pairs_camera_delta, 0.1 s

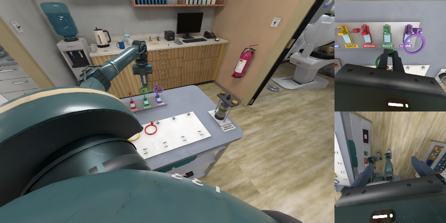R 388 150 113, 0 72 69, 69 50 -52, 110. L -143 -180 721, 1 73 69, 99 -8 7, 14. Base. Head 46 44. Camera 546, 0 -72 -69

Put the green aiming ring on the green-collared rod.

R: position x=+0 y=+0 z=+0 | L: position x=-21 y=-22 z=+23 rotation rx=+0.5 ry=-8.7 rz=-7.6 grip=-7 | base forward=+0 left=+0 turn_left=+0.0
